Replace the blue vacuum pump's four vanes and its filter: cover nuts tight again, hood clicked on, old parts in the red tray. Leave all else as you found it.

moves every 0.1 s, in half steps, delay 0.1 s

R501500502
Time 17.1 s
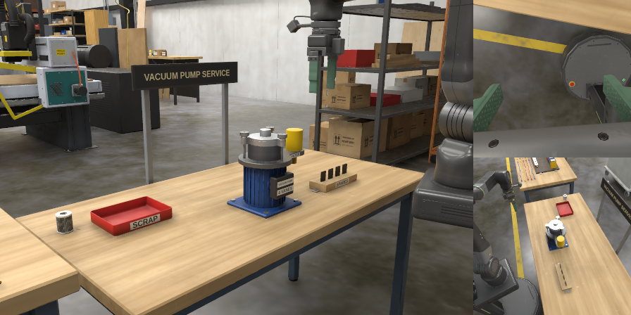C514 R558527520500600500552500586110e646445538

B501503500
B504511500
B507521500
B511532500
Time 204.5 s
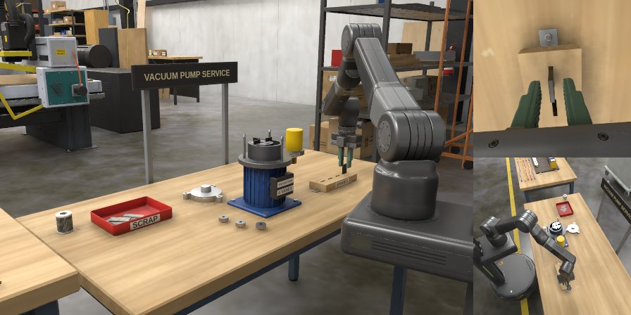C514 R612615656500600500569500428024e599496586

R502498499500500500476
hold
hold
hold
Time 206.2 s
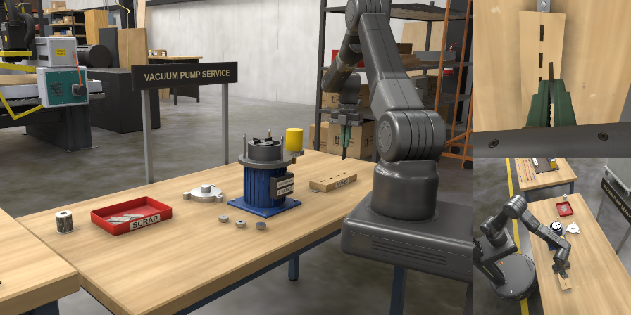C514 R607590644500600501581500442004e597477572

R454442414498460501500
R447446418497458500500
R442448418499458498500
R438448419500456500500
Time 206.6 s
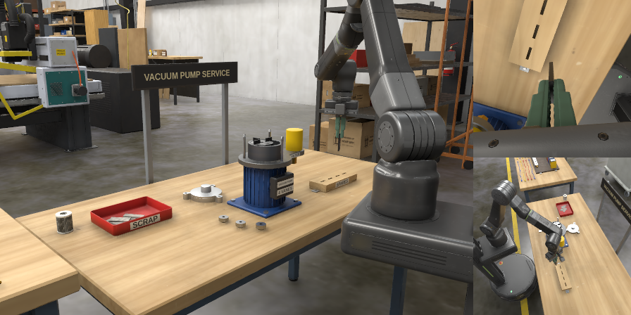C514 R596578626500600500595500469004e593463555

R435450421498454501500
R431452427498454501500
R426454430500454500500
R420456432500454500500
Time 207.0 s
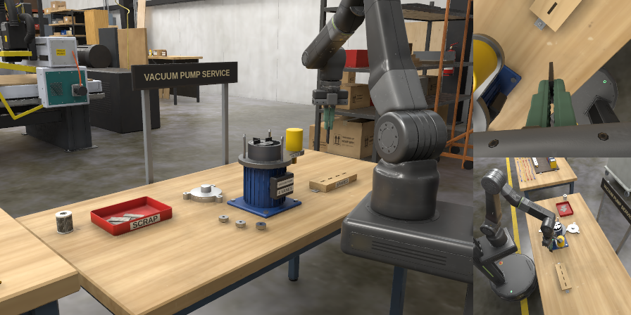C514 R581568610500600500600500503004e589453538

R417460435498454501500
R413462440498456501500
R410464445498458501500
R405468448498460501500
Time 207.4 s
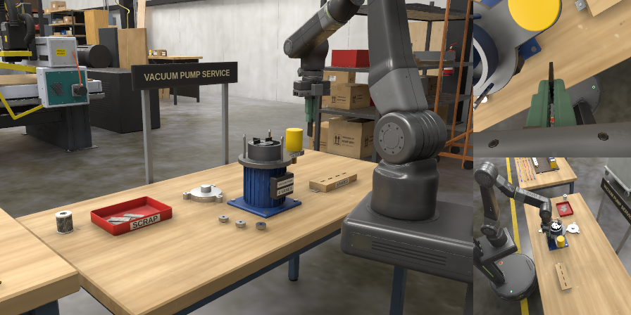C514 R563559596500600500593500536004e587448525

R401474454500462500500
R397482462500464500500
R399492468498468501500
R419510478500476503500
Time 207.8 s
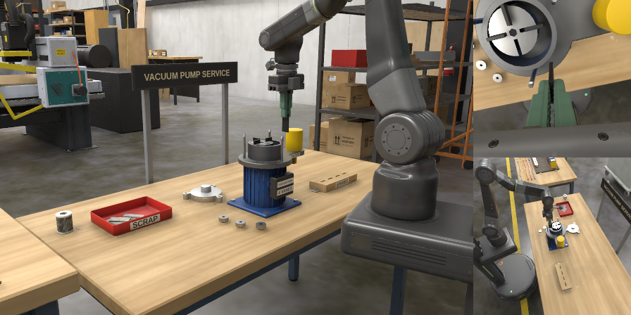C514 R541554587501600500579499561004e582448519

R446528488500484503500
R474536495
R493534498500498500500
R503520498
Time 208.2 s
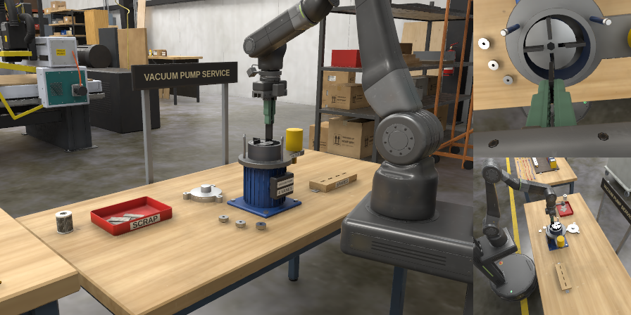C514 R531560585500600500573500569004e575450521

hold
hold
R502498499
hold
hold
R502500499
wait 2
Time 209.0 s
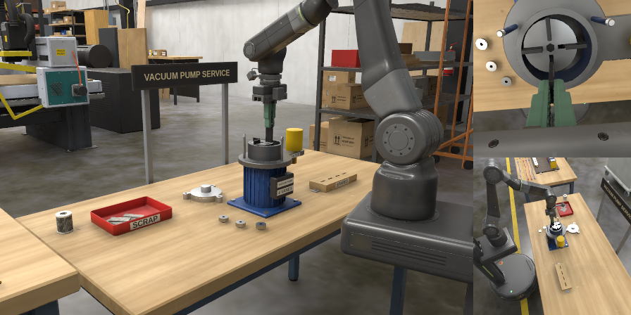C514 R531562585500600500573500569004e574451522

R502498499
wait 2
R502500499
R503504498
R503508498
R502508499
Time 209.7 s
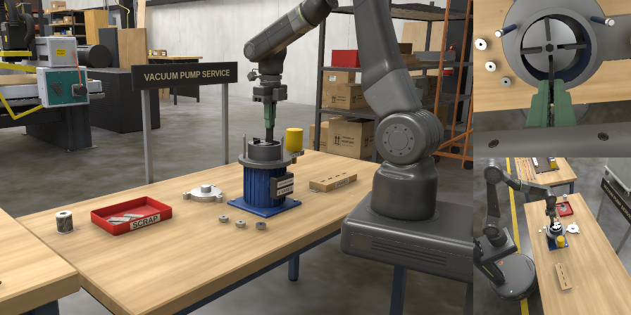C514 R531563585500600500573500569004e574451522

R502508499
R502508499
R500506497
hold
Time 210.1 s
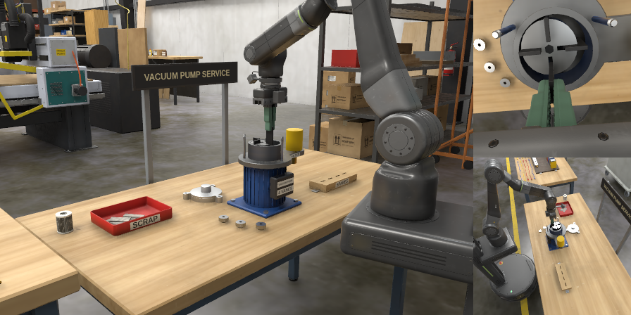C514 R531565585500600500573500569004e573451523

hold
hold
R502512499
R502526499
R502534499
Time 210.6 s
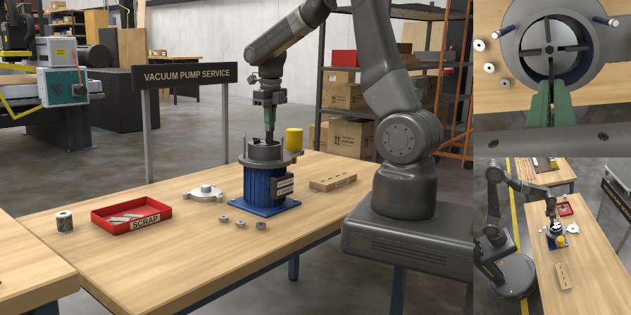C514 R531566585500600500573500569004e572452523

R502534499
R502532499
R502526499501500502516
R502514499
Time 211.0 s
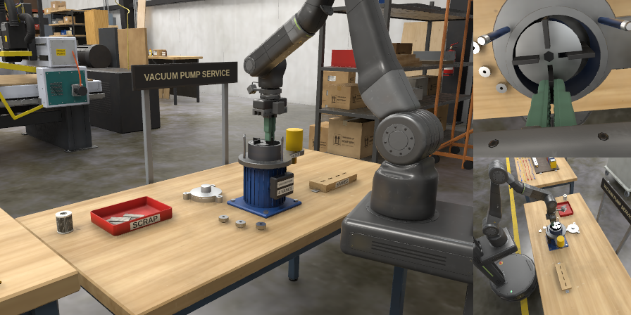C514 R531574585500600500573500569004e569454527

hold
hold
hold
hold
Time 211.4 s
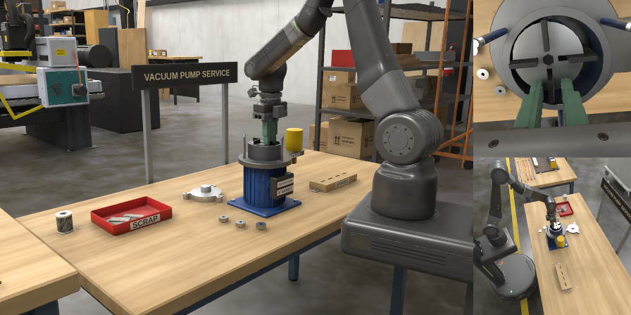C514 R532576585500600500573500569020e568454527

hold
R497478500500498500500
R490458503500494500536
R465452513500488500500
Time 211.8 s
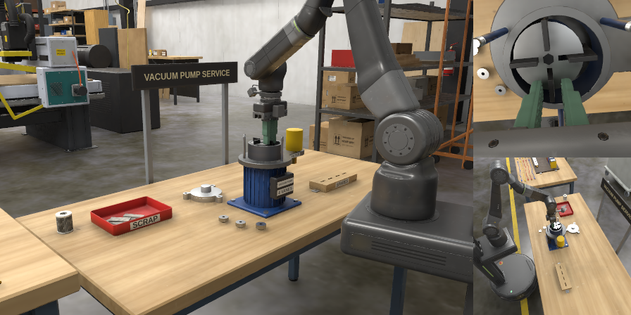C514 R531574585500600500572500569020e569454527

R440456527500480500500
R419468535500474500500
R411480538500470500500
R407496539500466500500
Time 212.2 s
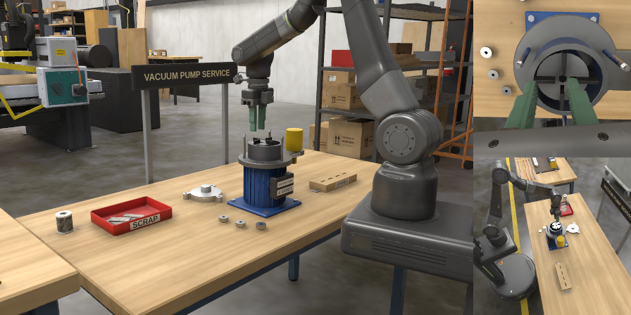C514 R519565591500600500562500578043e565456528

R408510540500464500500
R411530538500462500500
R417544536501460502500
R427560532501460502500
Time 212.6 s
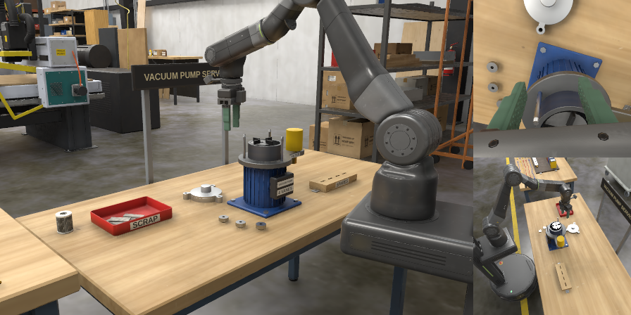C514 R499567600500600499539500592056e551466536

R436574527501462502500
R449586522501462502500
R460592517501462502500
R471596514501464502500
